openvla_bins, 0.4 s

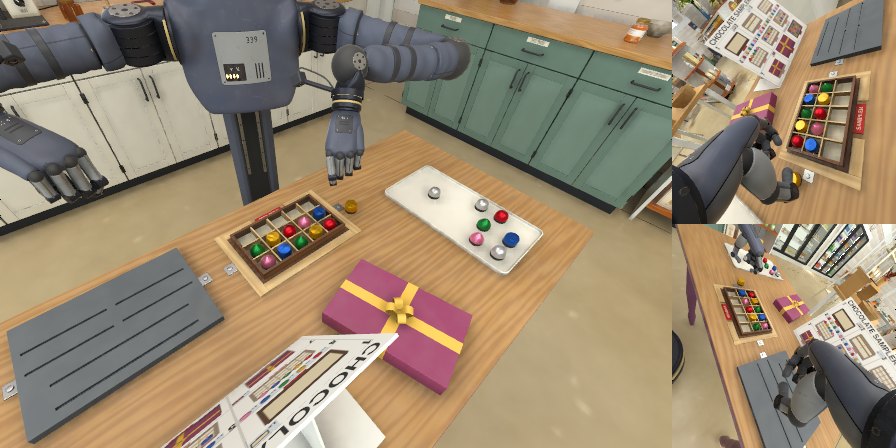R -386 -42 482, -4 69 72, 98 16 -10, 0, tips 17 35 107, 18 58 108, 7 43 74, -10 40 66, -21 39 60. L -4 -104 688, -5 69 72, 7 -72 69, 22, tips 17 -21 106, 16 -73 108, 6 -44 74, -10 -40 66, -21 -39 60. Base. Camera 515, 4 -69 -72

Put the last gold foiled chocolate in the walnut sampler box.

128 128 128 128 128 128 3 128 128 128 128 128 128 128 128 128 128 128 128 128 128 128 156 158 163 128 128 128 59 128 128 128 128 128 128 128 128 128 128 128 128 128 128 128 128 128 128
